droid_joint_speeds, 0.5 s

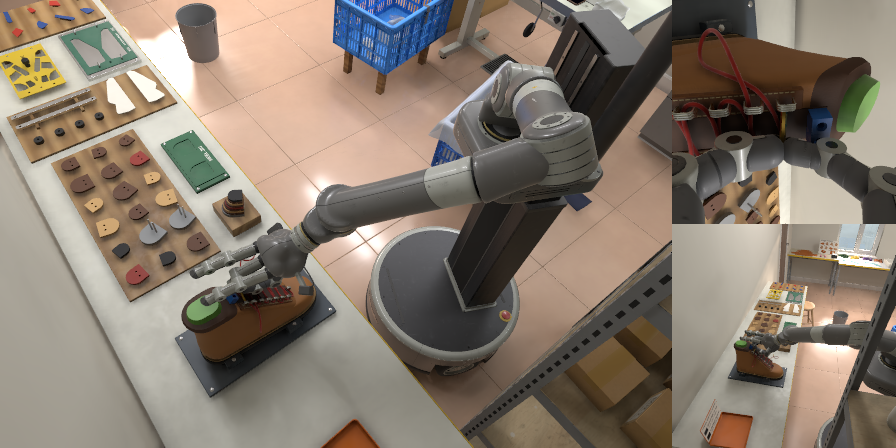R joints -71 61 -61 104 -43 -29 99, 756 283 202, 76 15 -63, 59 22 77, 0, tips 0 -12 158, 30 105 171, 0 8 160, -30 107 170. Torso joints 865. Base. Camera 701 771 1128, -16 -55 -82, -98 21 5

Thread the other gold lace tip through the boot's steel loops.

[-0.22, 0.25, -0.18, 0.03, 0.31, 0.04, -0.19, 1.00, 0.000, 0.000, 0.000, 0.000, 0.000, 0.000, 0.000, 0.000, 0.000, 0.000, 0.000, 0.000, 0.000, 0.000, 0.000, 0.000]
